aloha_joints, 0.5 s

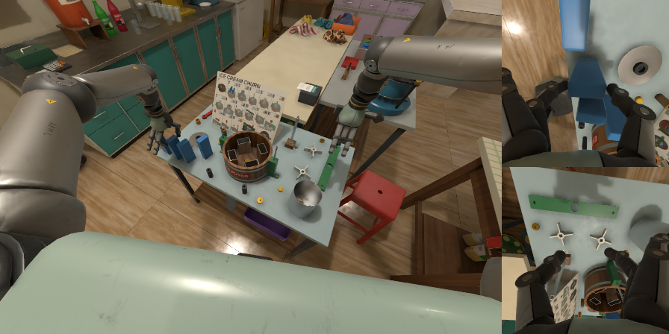R joints 110 26 -129 70 -67 27 -36, 654 -268 244, 1 0 -100, -98 19 -1, 60, tips 0 -40 145, 23 97 134, 0 38 146, -23 98 133. L joints 93 37 -126 46 -67 25 -104, 631 477 135, -3 0 -100, 90 -44 -3, 59, tips 0 43 145, 23 -103 129, 0 -33 147, -23 -103 129. Torso joints 761. Base. Camera 127 11 736, 55 8 -83, 14 -99 0
[1.624, 0.650, -2.201, 0.800, -1.176, 0.438, -1.814, 0.47, 0.000, 0.043, 0.145, 0.023, -0.103, 0.129, 0.000, -0.033, 0.147, -0.023, -0.103, 0.129, 1.925, 0.449, -2.256, 1.215, -1.170, 0.470, -0.628, 0.48, 0.000, -0.040, 0.145, 0.023, 0.097, 0.134, 0.000, 0.038, 0.146, -0.023, 0.098, 0.133, 0.761, 0.000, 0.000, 0.000]

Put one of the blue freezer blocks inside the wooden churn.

[1.629, 0.651, -2.201, 0.804, -1.180, 0.437, -1.813, 0.29, 0.000, 0.026, 0.142, 0.023, -0.098, 0.133, 0.000, -0.007, 0.139, -0.023, -0.098, 0.133, 1.925, 0.449, -2.256, 1.216, -1.170, 0.470, -0.628, 0.48, 0.000, -0.041, 0.145, 0.023, 0.102, 0.129, 0.000, 0.039, 0.146, -0.023, 0.102, 0.129, 0.761, 0.000, 0.000, 0.000]
